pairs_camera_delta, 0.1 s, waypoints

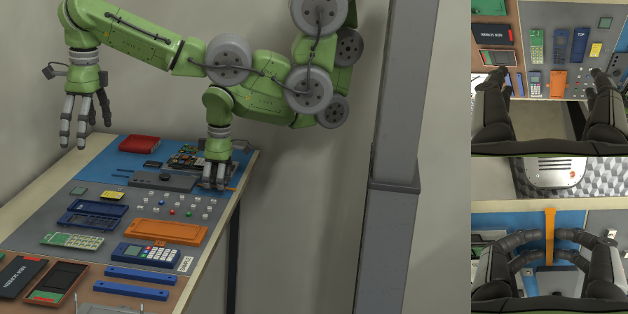R -49 83 1848, -5 93 36, -20 35 -92, 16, tips 18 -16 130, 18 16 130, -18 16 130, -18 -16 130. L -317 -55 1491, -4 93 36, 20 -35 92, 126, tips 18 74 147, 18 -74 147, -18 -74 147, -18 74 147. Base. Camera 1616, 4 -93 -37

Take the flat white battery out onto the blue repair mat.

R: position x=-1 y=-38 z=-4 rotation rx=-0.1 ry=+0.6 rz=+0.3 grip=+25 thumb thumb_x=+0 thumb_y=-15 thumb_z=+2 index index_x=+0 index_y=+16 index_z=+2 middle middle_x=+0 middle_y=+17 middle_z=+2 ring ring_x=+0 ring_y=-16 ring_z=+2 | L: position x=+0 y=+0 z=+1 rotation rx=-0.1 ry=+0.0 rz=+0.0 | base forward=+0 left=-1 turn_left=+0.0
